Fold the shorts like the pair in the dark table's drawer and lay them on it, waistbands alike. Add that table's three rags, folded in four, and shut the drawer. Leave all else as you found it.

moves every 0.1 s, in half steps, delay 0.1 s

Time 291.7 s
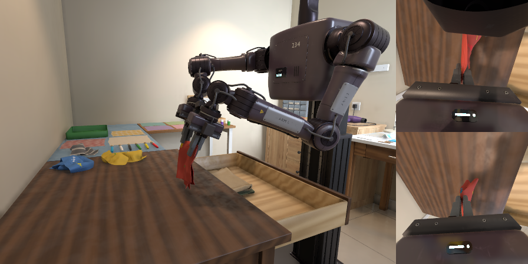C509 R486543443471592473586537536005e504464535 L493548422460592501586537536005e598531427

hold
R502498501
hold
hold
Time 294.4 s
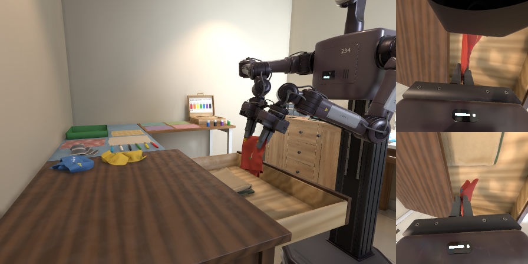C509 R549544471472592473586537535005e568465562 L555549449460592502586537536005e661531454

hold
hold
R503500499
hold
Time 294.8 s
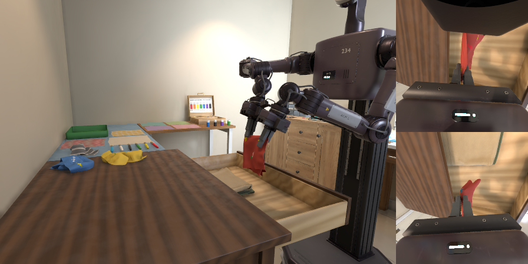C509 R550543471472592473586537536005e568464562 L556548450460592501586537535005e662531454

hold
hold
hold
hold
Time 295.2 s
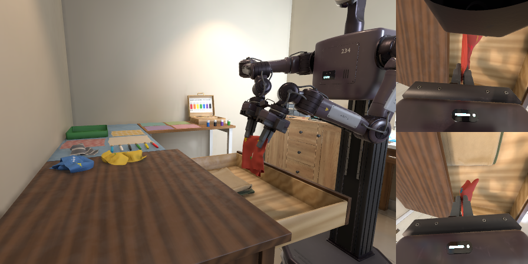C509 R550543471472592473586537536005e568464562 L556548450460592501586537535005e662531454

hold
hold
hold
hold
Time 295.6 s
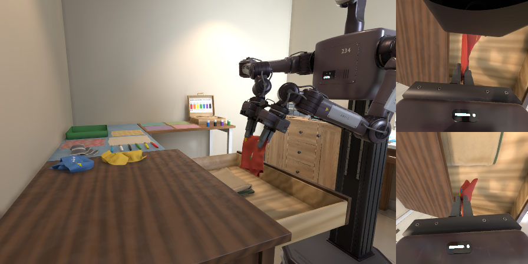C509 R550543471472592473586537536005e568464562 L556548450460592501586537535005e662531454

hold
hold
hold
hold
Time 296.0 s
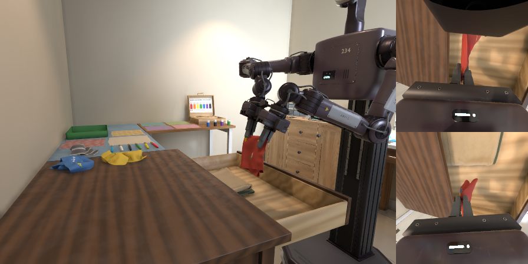C509 R550543471472592473586537536005e568464562 L556548450460592501586537535005e662531454

hold
hold
hold
hold
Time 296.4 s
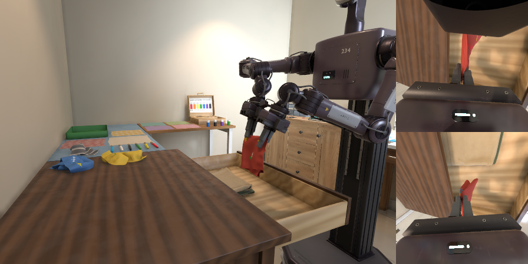C509 R550543471472592473586537536005e568464562 L556548450460592501586537535005e662531454

R499512497 L500514496
R494530493 L494530493
R489546489 L489544489
R487554486 L488554486
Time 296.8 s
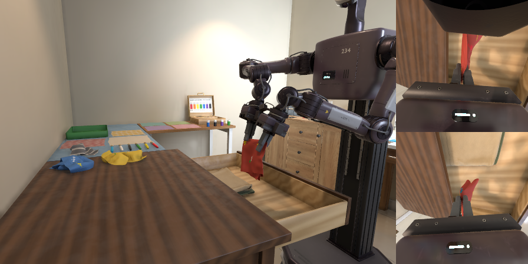C509 R548549470472592473586537536005e568468560 L555554448460592501586537535005e662531452

R490558487 L490560487503500499500
R493558491500500500500 L494560489
R496558494 L498558495
R501556498501500498500 L501554498500500500500
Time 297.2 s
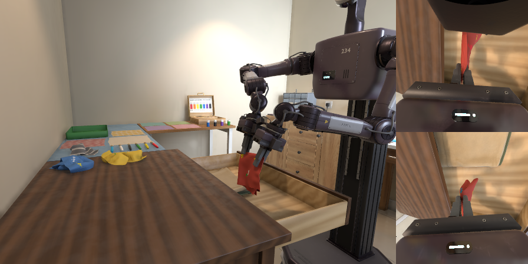C509 R546565467472592474586536536005e569474557 L553570446461592502586536536005e663531448

R504552500e504520484 L504552500501500498500
R508548501 L507550503
R509542504501500498500 L509544504501500498500
R513536505 L513534505
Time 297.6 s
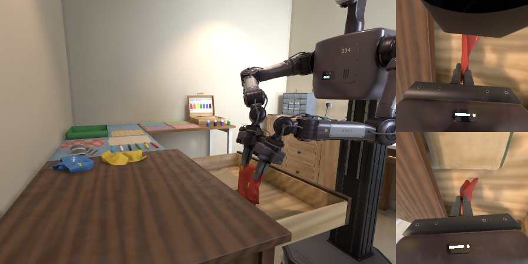C509 R547574468474593474587535536005e570479554 L554580446462593503587534536005e664531446

R517526507501500498500 L518524508501500498500
R522518509 L525518508
R530512511501500498500 L530514511501500498500
R533510514502500496500 L533512514502500496500
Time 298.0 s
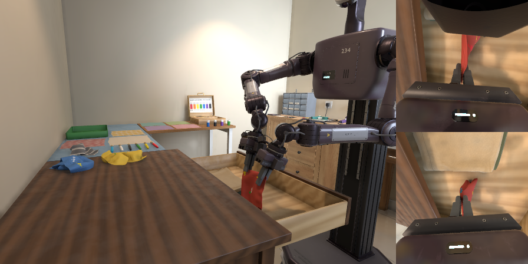C509 R551579469475594475587533536005e571482555 L558585448463593503587533536005e669533446

R535510515 L535512515502500496500
R533514514502500496500 L535512515502500496500
R531516513502500494500 L533514514502500496500
R529516512502500494500e501504498 L532516511502500494500
